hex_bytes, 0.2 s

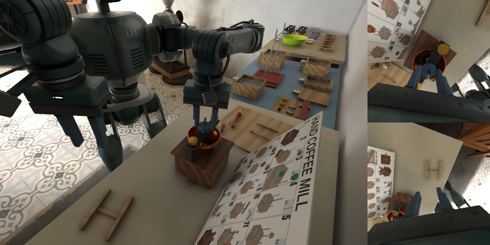R -182 239 256, -1 100 0, -100 -1 9, 40. L 54 325 406, 0 100 0, -96 0 28, 35. Base. Camera 512, -1 62 79, 100 2 0

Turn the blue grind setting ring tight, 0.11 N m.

800800800800800800A3E8008008007FF801819C5E800800800
